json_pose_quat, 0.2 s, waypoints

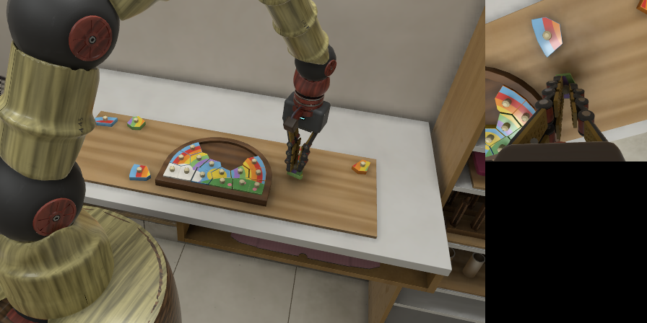R 582 -211 63, 0 0 -100, -7 -100 0, 8. Base. Camera -235 -397 792, 69 28 -67, 42 -91 5
{"arm": {"position": [0.582, -0.211, 0.063], "rotation": [0.000, 0.999, -0.037, 0.000], "gripper": 0.008}, "base": [0.000, 0.000, 0.000]}

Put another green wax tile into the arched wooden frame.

{"arm": {"position": [0.575, -0.190, 0.090], "rotation": [0.000, 0.999, 0.033, -0.001], "gripper": 0.000}, "base": [0.000, -0.001, 0.000]}
